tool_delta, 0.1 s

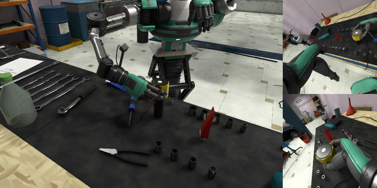R 68 377 631, 78 50 38, 44 0 -90, 61, tips 15 9 124, 23 85 125, 6 85 125, -10 43 56, -22 42 51. L 232 177 839, 0 100 0, -22 0 98, 96, tips 15 12 123, 21 -106 124, 4 -106 125, -13 -107 122, -28 -104 102. Camera 508, 0 53 85, 100 -1 0

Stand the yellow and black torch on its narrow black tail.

R495501504500500500485t503526496i499486499m500488498r500500500l501500501 L500500500
